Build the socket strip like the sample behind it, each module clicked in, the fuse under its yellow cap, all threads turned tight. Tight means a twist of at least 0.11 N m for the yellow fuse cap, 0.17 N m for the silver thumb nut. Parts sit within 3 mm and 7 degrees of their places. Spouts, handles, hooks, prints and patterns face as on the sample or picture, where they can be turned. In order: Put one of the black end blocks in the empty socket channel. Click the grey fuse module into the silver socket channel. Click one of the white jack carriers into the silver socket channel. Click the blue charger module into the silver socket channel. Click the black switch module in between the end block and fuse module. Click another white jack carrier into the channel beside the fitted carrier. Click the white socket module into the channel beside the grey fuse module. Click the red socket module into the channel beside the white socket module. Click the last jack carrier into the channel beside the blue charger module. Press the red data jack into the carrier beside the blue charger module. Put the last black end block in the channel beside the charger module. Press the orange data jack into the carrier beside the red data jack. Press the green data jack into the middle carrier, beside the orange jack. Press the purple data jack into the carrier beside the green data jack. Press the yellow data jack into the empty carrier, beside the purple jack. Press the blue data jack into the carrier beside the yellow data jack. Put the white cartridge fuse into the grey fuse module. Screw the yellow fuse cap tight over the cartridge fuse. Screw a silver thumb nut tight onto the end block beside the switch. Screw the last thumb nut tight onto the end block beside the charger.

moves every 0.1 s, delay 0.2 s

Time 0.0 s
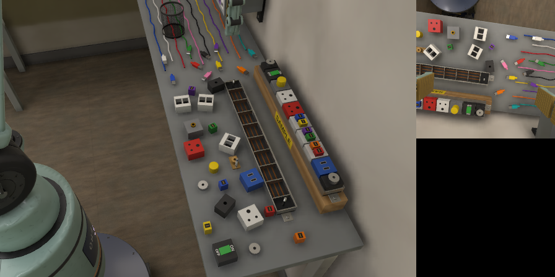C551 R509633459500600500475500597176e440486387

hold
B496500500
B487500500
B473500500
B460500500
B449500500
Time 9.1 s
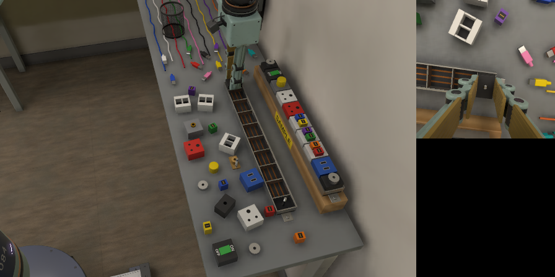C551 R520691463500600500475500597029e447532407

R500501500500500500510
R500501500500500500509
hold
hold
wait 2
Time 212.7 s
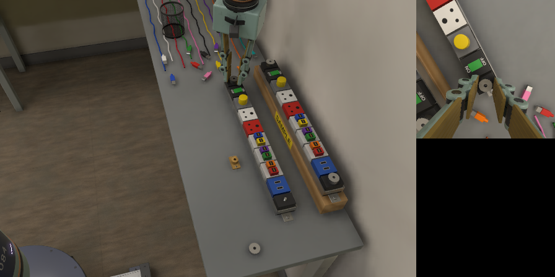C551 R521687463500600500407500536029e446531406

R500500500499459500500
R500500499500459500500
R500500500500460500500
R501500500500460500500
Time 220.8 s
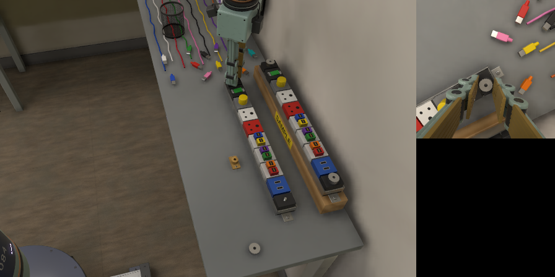C551 R521687463500600500531500595029e446530406

R500499500500460500500
R500500500500460500500
R500500500500460500500
R500500500500460499500
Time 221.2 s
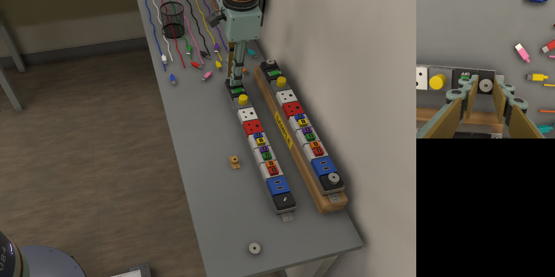C551 R521687463500600500473500596029e446530406

R500500500500460499500
R500500500499459500500
R500500500499459500500
R500500500500460500500
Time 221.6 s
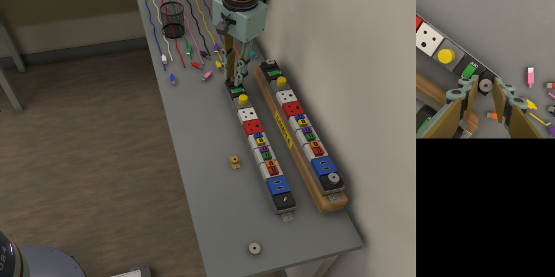C551 R521687463501600501425500566029e446530405

R500500500500460500500
R500500500500460500500
R500500500500460500500
R500500500500461500500
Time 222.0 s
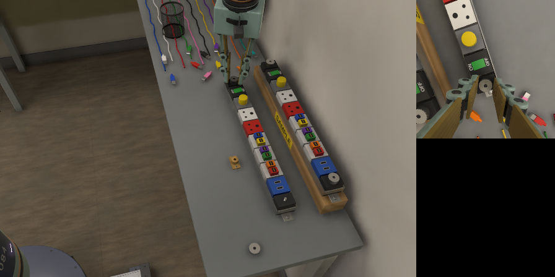C551 R521687462500600500401500514029e446530406

R500500500500468500500
R500500500500477500500
R500500500500488500500
hold
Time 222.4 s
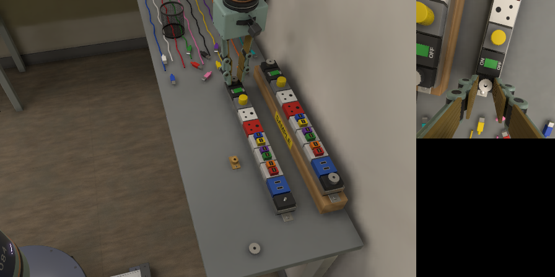C551 R521687463500600500408500461029e446530406

hold
R500500500500500500489
hold
hold
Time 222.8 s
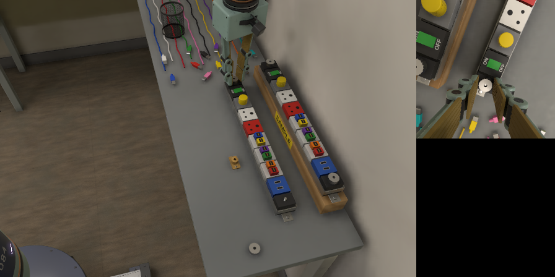C551 R521687463500600500413500451029e446531406

hold
hold
hold
R500499500500500500490
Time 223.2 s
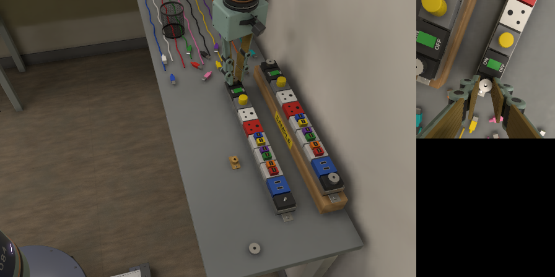C551 R521687463500600500413500451023e446531406

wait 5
R500498499
hold
hold
R499499500500508500500
R500499500500517500500
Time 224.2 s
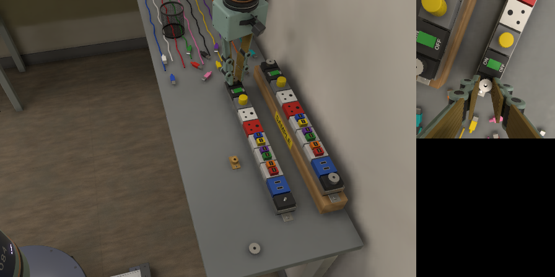C551 R521687463500600500413500451023e446530406

R500499499500527500500
R500499499500534500500
R500499499500538500500
R500499500500539500500
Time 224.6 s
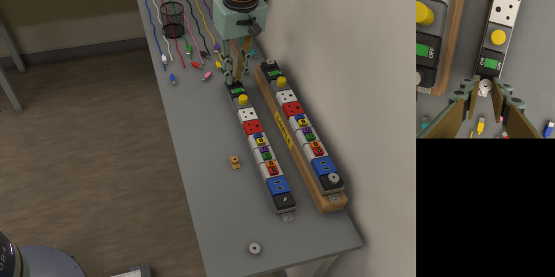C551 R521687463500600500404500471023e446530406

R500499500500539500500
R500499499500538500500
R500499499500538500500
R500499499500538500500
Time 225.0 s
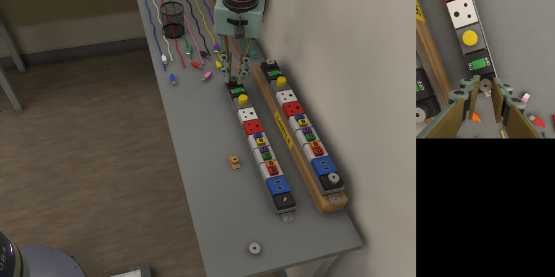C551 R521687463500600500403500525023e446531406

R500499499500538500500
R500499499500539500500
R500499499500539500500
R500499499500538500500
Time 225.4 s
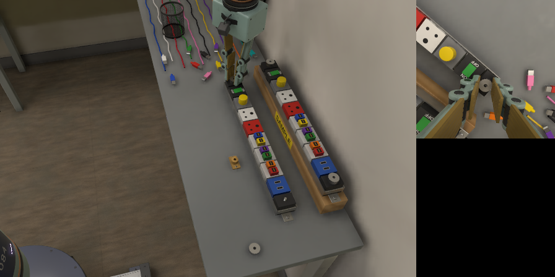C551 R521688463500600500431500572023e446531406

R500499499500538500500
R500499499500538500500
R500499499500538500500
R500499499500538500500
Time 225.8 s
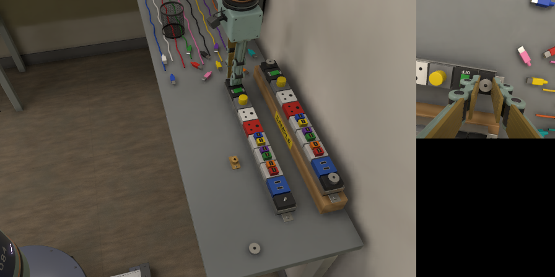C551 R520688463500600500479500598023e446531406

R500499499501539500500
R500499499501539500500
R500499499500539500500
R500499499499540500500
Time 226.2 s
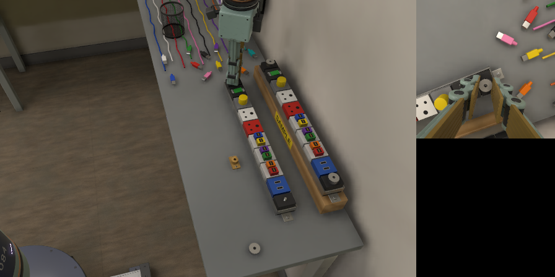C551 R520688463500600500533500594023e446531406

R500499499500541500500
R500499499501540500500
R500499499500534500500
R500499499499525500500
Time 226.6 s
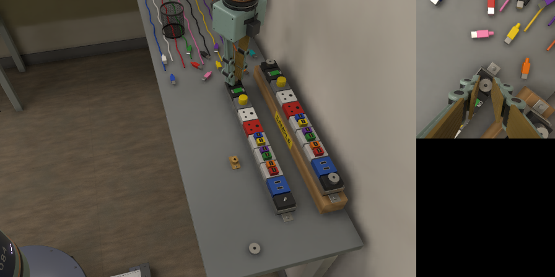C551 R521687463500600500577500564024e446531406

R500499500499514500500
hold
hold
R499499500501502500510
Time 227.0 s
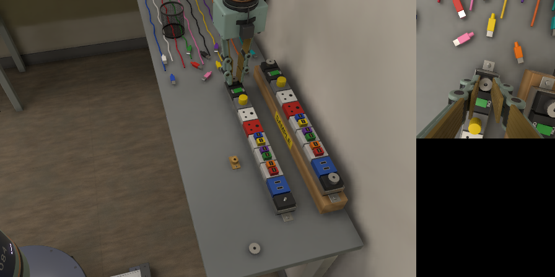C551 R521687462500600499594500535023e446531406

R499499500501502500505
hold
R500499500500501500500
hold
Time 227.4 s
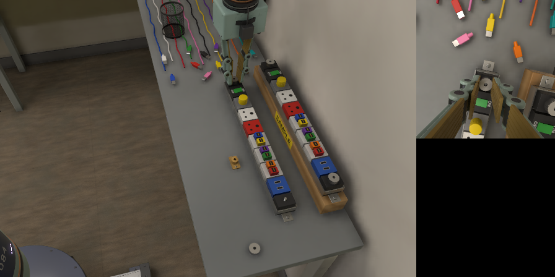C551 R521687462500600500594500533023e446530406

R500501500
hold
hold
hold
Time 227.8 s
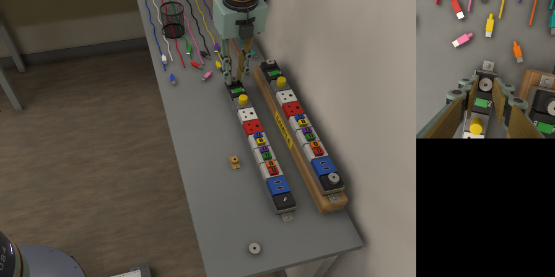C551 R521687463500600500595500532028e446530406

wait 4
R500501500
hold
hold
hold
R500493500
R500487497500498500507
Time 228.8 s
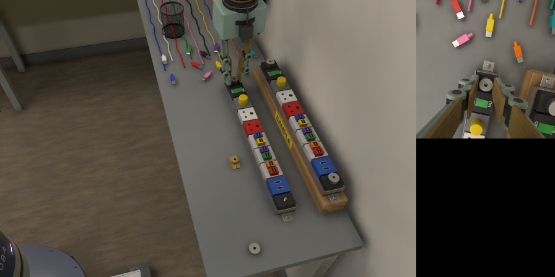C551 R520688463500600500595500532028e446530406

R501485486500490500500
R502490474500481500500
R502495462500472500500
R502498454500466500500
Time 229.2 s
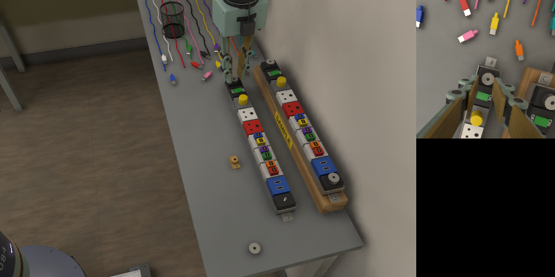C551 R521683459501600500591499541033e445528404

R503500450499464500500
R503499451499464500500
R502499452498464500500
R502500451498464501500
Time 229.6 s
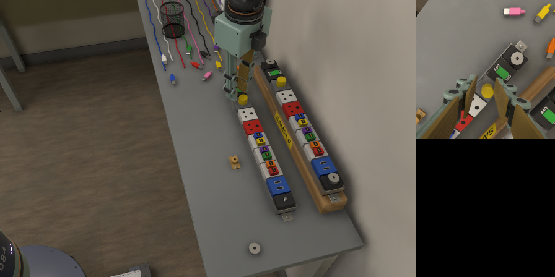C551 R522682440501600501563498578035e445522393

R502501452498464501500
R503503451498464500500
R503503452499464500500
R502503452499465500500
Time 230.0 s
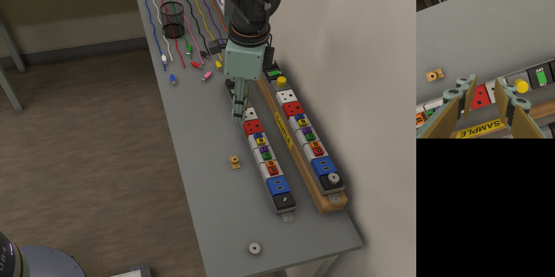C551 R523683420500600501515499599035e446517382

R502505452498465500500
R502506452498464500500
R503506451498464500500
R503505451498464500500
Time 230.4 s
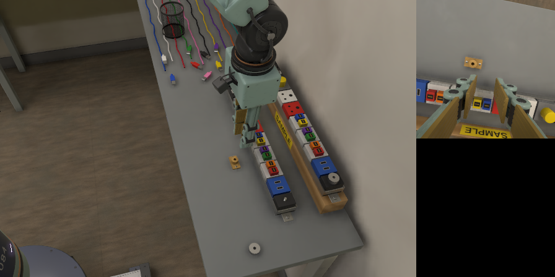C551 R524684403501600502471499596035e447514371

R502505452498464500500
R503505452498464499500
R502505452499464499500
R502505452499465500500
